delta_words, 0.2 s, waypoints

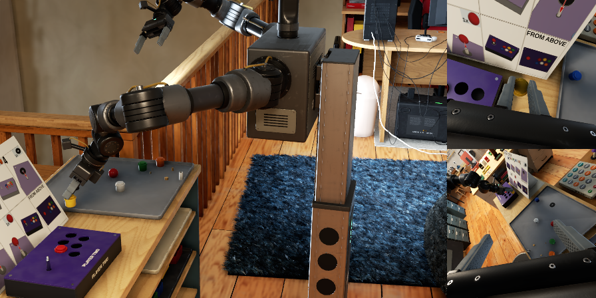R -262 486 2285, -30 57 -77, -75 36 55, 110. L -438 782 1713, -58 81 9, 15 0 99, 23. Camera 1784, 0 36 93, 100 0 0

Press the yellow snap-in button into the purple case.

R up 1 L right 3 down 1 near 62 ccw 4 close 23
